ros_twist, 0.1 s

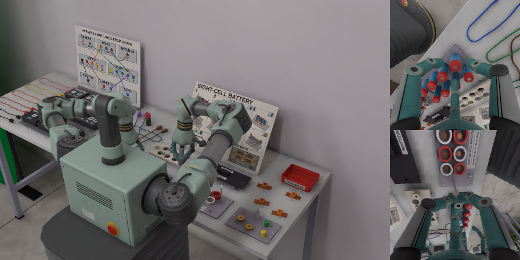R 453 98 138, -10 7 -99, -86 50 12, 8, tips 0 -7 146, 12 7 146, -13 7 146. L 391 327 88, 0 0 -100, 25 97 0, 51, tips 0 33 147, 29 -17 147, -29 -17 147. Base. Camera -717 -860 1263, 67 51 -55, 59 -81 -3

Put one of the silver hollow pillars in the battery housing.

right_twist: {linear: {x: 0.000, y: -0.001, z: -0.136}, angular: {x: 0.00, y: 0.00, z: 0.00}}
right_gripper: {position: 0.000}
right_thumb: {thumb_x: 0.000, thumb_y: 0.000, thumb_z: 0.000}
right_index: {index_x: 0.000, index_y: 0.000, index_z: 0.000}
right_middle: {middle_x: 0.000, middle_y: 0.000, middle_z: 0.000}
left_twist: {linear: {x: 0.000, y: 0.000, z: 0.000}, angular: {x: 0.00, y: 0.00, z: 0.00}}
left_gripper: {position: 0.051}
left_thumb: {thumb_x: 0.000, thumb_y: 0.000, thumb_z: 0.000}
left_index: {index_x: 0.000, index_y: 0.000, index_z: 0.000}
left_middle: {middle_x: 0.000, middle_y: 0.000, middle_z: 0.000}
cmd_vel: {linear: {x: 0.000, y: 0.000}, angular: {z: 0.00}}
